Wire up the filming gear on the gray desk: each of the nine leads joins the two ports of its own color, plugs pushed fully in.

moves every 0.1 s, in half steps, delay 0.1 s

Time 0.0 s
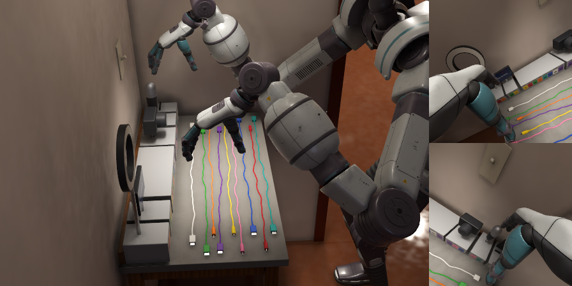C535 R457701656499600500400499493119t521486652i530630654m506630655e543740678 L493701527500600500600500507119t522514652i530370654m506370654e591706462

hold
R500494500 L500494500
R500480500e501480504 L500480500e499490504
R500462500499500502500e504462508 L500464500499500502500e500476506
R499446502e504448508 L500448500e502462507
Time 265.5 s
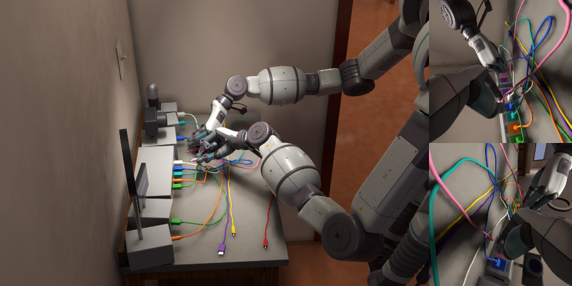C535 R469761627419558505499508400000t521549652i525566654m509555581e622719660 L479751588417553485525511404000t519456653i524430655m509445583e576726467

R500500500t501499501i500500501
Rt501504499i501496499m500501501
Rt501509497i501491497m501500496
Rt501511497i501490497
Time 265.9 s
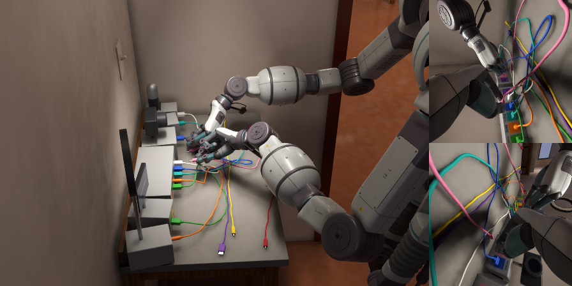C535 R468761627418557507499511401000t521549653i525566655m508554592e622719660 L479751588417553485525511404000t519456653i524430655m509445583e576726467

Rt500504499i500497499m500500496
Rt501503499m500500496
R504500501496494501500t501502499i501499499m500500498
R508500500487486500500t501498499i500503500m500500502
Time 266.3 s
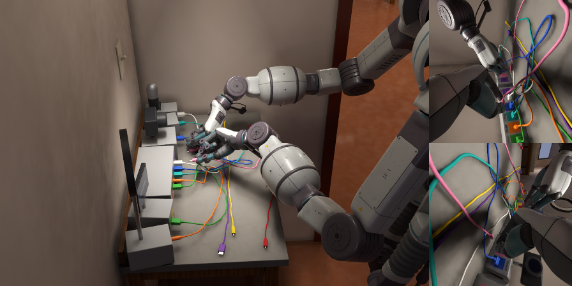C535 R468761627418557506499510401000t521550653i525566655m509554586e622719660 L479751587417553485525511404000t519456653i524430655m509445583e576726467

R512500502482478498500t501497500i500504500m500500506 L500500500
R513502500480474498500t500493500i499507500m500500506
R510504501478474497500t500491500i499509500
R506508500477474493500t500492500i499508500
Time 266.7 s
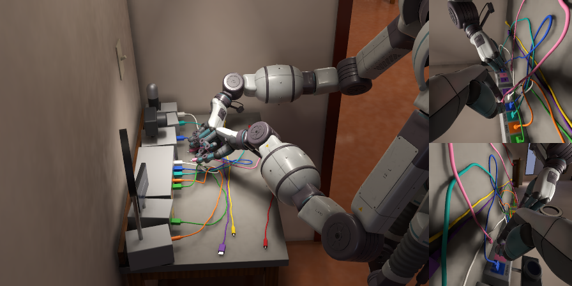C535 R471761627419557486515497401000t521545653i525572655m509554592e620718660 L479751588417553485525511404000t519456653i524430655m509445583e576726467

R504510501480478491500
R499512502485482493500
R499520502491488495500
R499522502
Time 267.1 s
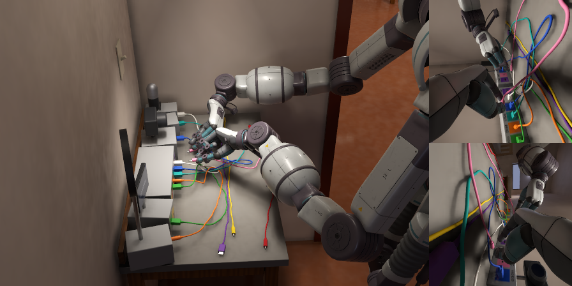C535 R472764626426558465530483406007t521539653i524578655m509554593e610716657 L479751587417553485525511404000t519456653i524430655m509445583e576726467

R501520498500498500500
R501518498
R500514500
R499514502
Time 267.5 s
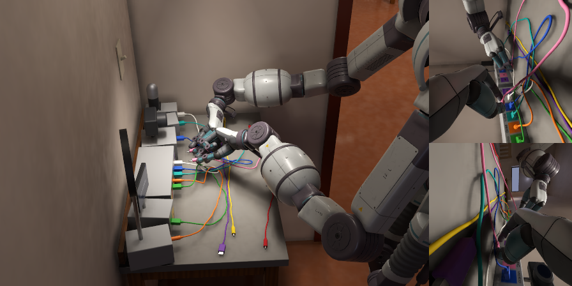C535 R472767626426557464531482407007t520539653i524578655m509554593e609716656 L479751587417553485525511404000t519456653i524430655m509445583e576726467

R500512500
R500510500t503499501
Rt505498501
Rt506498502
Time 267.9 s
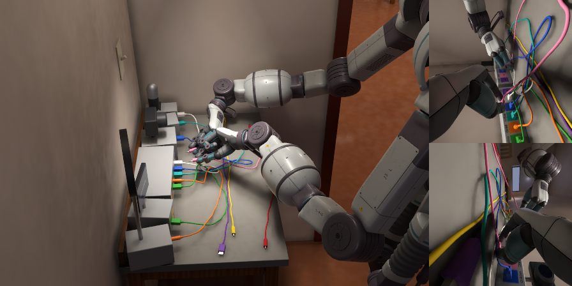C535 R472768626426557465531483407006t517540652i524578655m509554593e609716655 L479751587417553485525511404000t519456653i524430655m509445583e576726467

Rt507497502
Rt505501501i500497500
R498506499t504504500i500496500
R500506500t504505500i500495500
Rt504505500i500495500
Rt504505500i500495500
